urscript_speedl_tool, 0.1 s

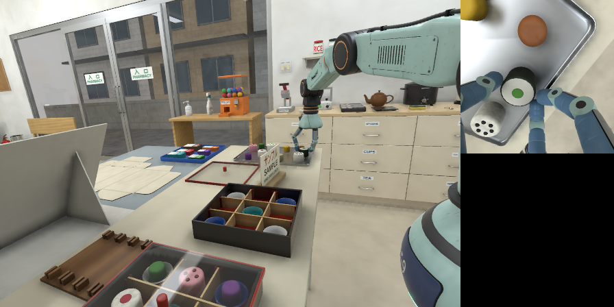R 323 281 980, 0 100 -1, 93 0 -37, 29, tips 0 -52 147, 7 4 146, -7 4 146. Base. Camera 320, -2 27 96, 100 7 0

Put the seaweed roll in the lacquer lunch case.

speedl(in_tool([0.000, 0.000, 0.000, 0.00, 0.00, 0.00]), a=5)
rq_move(209)
set_thumb([0.000, 0.019, 0.000])
set_index([0.000, 0.000, 0.000])
set_middle([0.012, -0.008, 0.003])
set_base([0.000, 0.000, 0.00])
